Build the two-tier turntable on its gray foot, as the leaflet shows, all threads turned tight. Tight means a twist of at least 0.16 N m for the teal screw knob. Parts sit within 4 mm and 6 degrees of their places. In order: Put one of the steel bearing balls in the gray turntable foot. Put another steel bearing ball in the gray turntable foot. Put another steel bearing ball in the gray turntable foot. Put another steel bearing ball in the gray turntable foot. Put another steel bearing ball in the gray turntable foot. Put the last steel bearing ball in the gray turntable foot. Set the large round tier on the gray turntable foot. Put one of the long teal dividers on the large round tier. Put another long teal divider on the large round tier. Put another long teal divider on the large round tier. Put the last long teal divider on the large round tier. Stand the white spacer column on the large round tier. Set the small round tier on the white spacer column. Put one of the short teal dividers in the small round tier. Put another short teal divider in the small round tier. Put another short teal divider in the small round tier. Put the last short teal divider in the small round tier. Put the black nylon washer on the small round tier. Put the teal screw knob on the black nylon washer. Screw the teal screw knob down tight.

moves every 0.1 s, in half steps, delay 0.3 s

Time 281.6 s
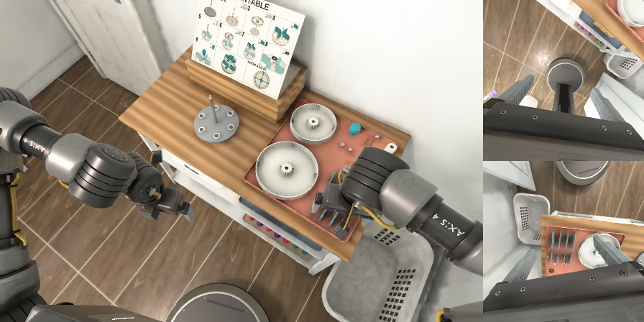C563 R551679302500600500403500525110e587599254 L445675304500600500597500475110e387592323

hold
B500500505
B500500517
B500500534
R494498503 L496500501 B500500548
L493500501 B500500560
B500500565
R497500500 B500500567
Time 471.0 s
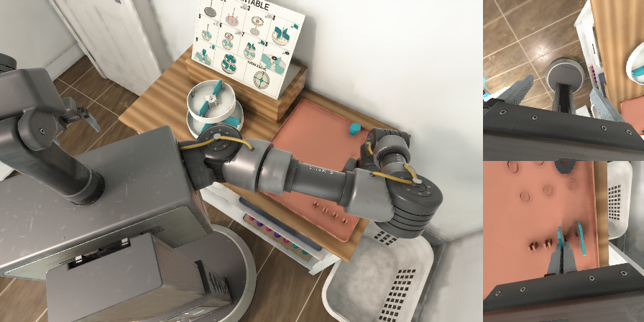C563 R583737346500600500582500443003e571635295 L368675363500600500593500536110e311592344

R435492562500526500500
R426498573500530500500e520518566
R420504576500530500500e519524583
R419506577499530501500
R419506577500532503500e512500608
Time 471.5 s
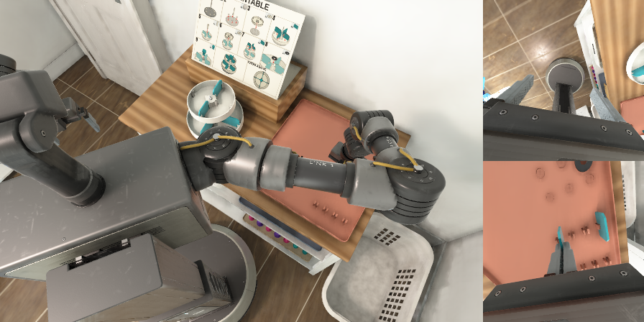C563 R570731357501600500572500430003e573633301 L368675363500600500593500537110e311592344

R420506576501532501500
R420508576500532500500
R420508576500532500500
R422508574500532500500
R420506576500532500500
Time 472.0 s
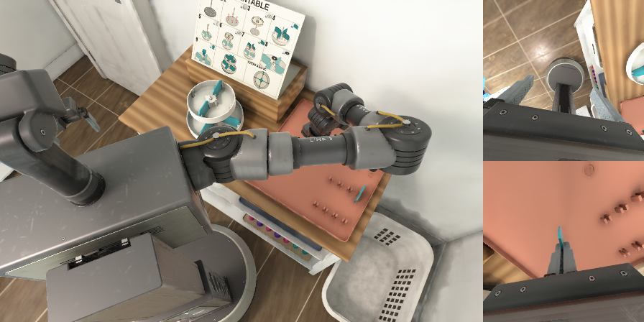C563 R548733378500600500549500413003e576636328 L368675363500600500593500537110e311592344

R420504576500530500500
R420500576500530500500
R421496577501532501500
R423490576501532501500
R424482574500530500500e443504592
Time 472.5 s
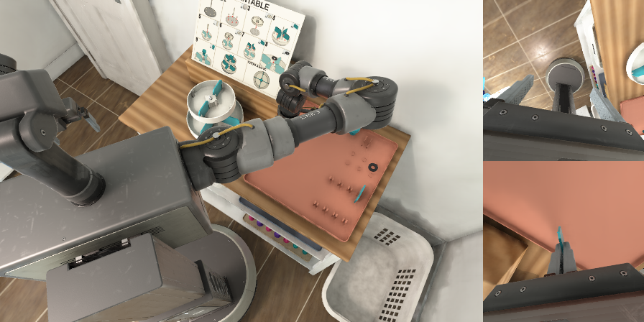C563 R526735398500600500521500402003e570642360 L368675363500600500593500536110e311592344

R426472576500528500500e438492589
R430460575500528500500e438478581
R432452570500528500500e436460572 Le501500499
R435442565501524499500e433446563
R439434561501522499500e435434554
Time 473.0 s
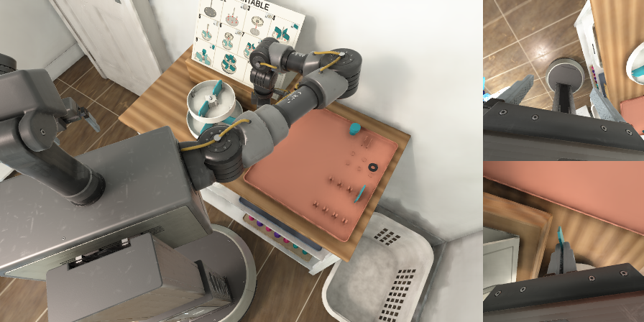C563 R506730419500600500492500400003e555644386 L368675363500600500593500537110e311592344

R441428557500520500500e433424545
R441424554500520500500e433420537
R438422545500518500500e434422528
R435420538500516500500e428422522
R428426522500512500500e430434518
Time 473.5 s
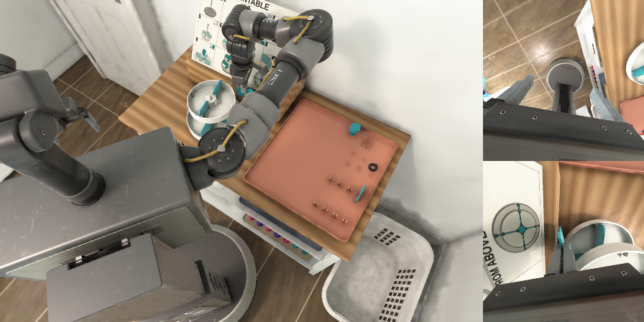C563 R487711438500600500468500405003e533624404 L368675363500600500593500537110e311592344

R419434503500510500500e433440512
R415454481500508500500e439452510
R413476461e444468510
R412498448e450486513
R419512444e453500516
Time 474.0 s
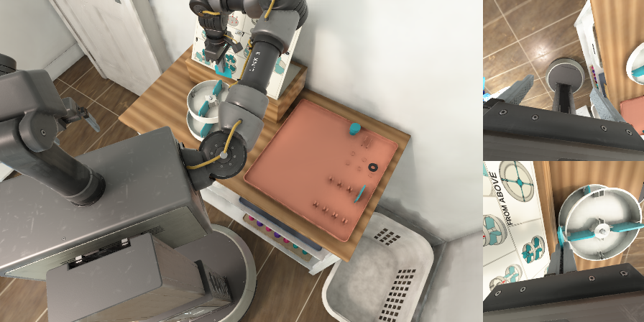C563 R468693442500600500458500409003e518609408 L368675363500600500593500536110e311592344

R440526452e462510515
R461532466e474514513
R480528481
R493520493
R499514499
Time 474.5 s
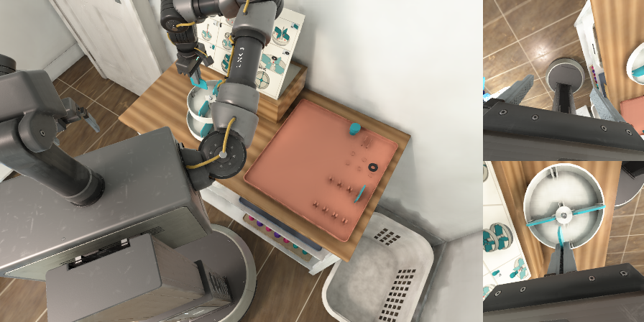C563 R448695429501600500457501410003e504605412 L368675363500600500593500536110e311592344

R500508500
hold
R500500500
hold
hold
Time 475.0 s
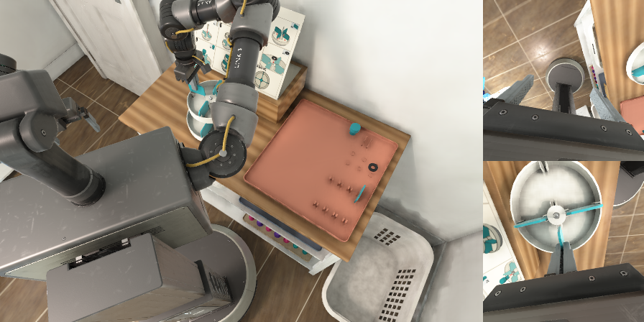C563 R447700427500600500457500410003e502608413 L368675363500600500593500536110e311592344

R501508501
R500518503
R500524503
R501524501
R500524500
R500522500
R500516500
